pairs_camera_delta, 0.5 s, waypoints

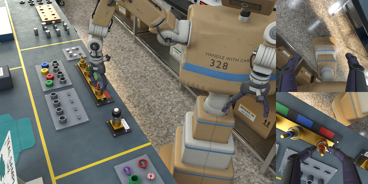R -191 -27 1242, -4 78 63, 78 41 -46, 29, tips 0 -23 147, 0 22 147. L 396 73 947, -3 78 63, -99 -12 10, 126, tips 0 75 146, 0 -74 147. Base. Camera 828, 4 -78 -63

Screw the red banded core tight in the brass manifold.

R: position x=+0 y=+0 z=+0 rotation rx=+2.3 ry=-48.9 rz=-39.3 grip=-1 thumb thumb_x=+0 thumb_y=+0 thumb_z=+0 index index_x=+0 index_y=-1 index_z=+0 | L: position x=+0 y=+0 z=+0 rotation rx=+0.0 ry=+0.0 rz=+0.1
